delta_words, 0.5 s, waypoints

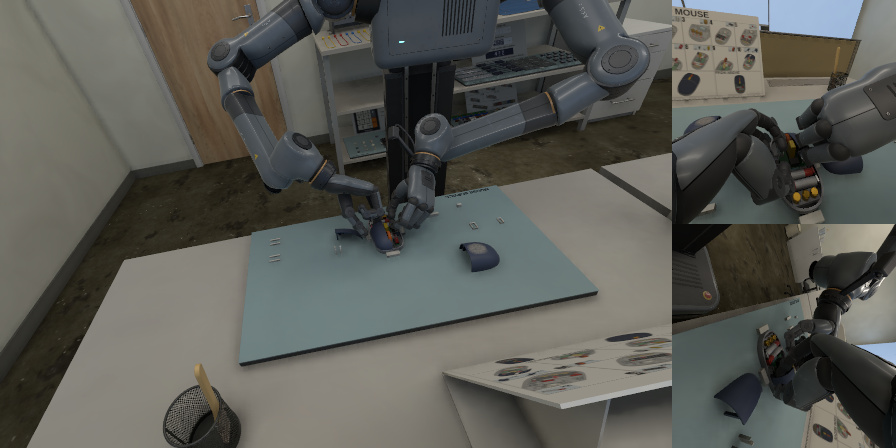R 6 460 534, 19 83 -52, 94 0 34, 1, tips 17 37 123, 25 65 124, 6 43 75, -13 40 66. L 58 469 554, -63 76 -15, -18 4 98, 6, tips 17 -30 107, 25 -62 109, 6 -44 75, -13 -40 66. Base. Camera 1259, -9 63 77, 99 14 0

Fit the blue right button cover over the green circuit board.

R right 0 open 1t499497501i499496500m500501499r500500499 L right 0t500501500i500500500m500500500r500500500
